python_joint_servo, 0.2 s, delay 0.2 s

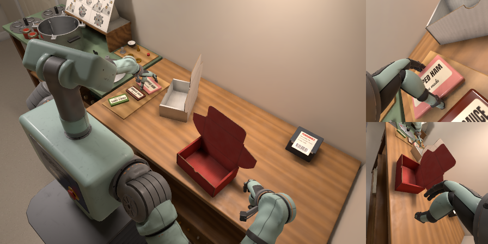R joints -17 55 39 122 125 -103 -2, 298 -418 192, 6 6 -100, 72 69 9, 43, tips 12 11 104, 18 67 106, 3 67 105. L joints 43 52 -41 63 76 -50 17, 604 377 24, 2 0 -100, -99 16 -2, 81, tips 13 10 103, 18 -90 103, 3 -89 105. Torso joints 324. Base. Camera -163 -492 1005, 52 42 -75, 65 -76 4
right.servo_j([-0.290, 0.952, 0.682, 2.136, 2.189, -1.793, -0.031])
right.gripper.move(0.043)
right.move_thumb(0.012, 0.011, 0.104)
right.move_index(0.018, 0.067, 0.106)
right.move_middle(0.003, 0.067, 0.105)
left.servo_j([0.755, 0.902, -0.713, 1.107, 1.333, -0.868, 0.292])
left.gripper.move(0.081)
left.move_thumb(0.013, 0.010, 0.103)
left.move_index(0.018, -0.090, 0.103)
left.move_middle(0.003, -0.089, 0.105)
torso.move(0.324)
base.move(0.000, 0.000, 0.000)

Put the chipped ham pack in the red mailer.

right.servo_j([-0.291, 0.952, 0.683, 2.137, 2.189, -1.793, -0.031])
right.gripper.move(0.044)
left.servo_j([0.767, 0.954, -0.701, 1.188, 1.351, -0.932, 0.357])
left.gripper.move(0.072)
left.move_thumb(0.013, -0.006, 0.106)
left.move_index(0.018, -0.079, 0.106)
left.move_middle(0.003, -0.081, 0.106)
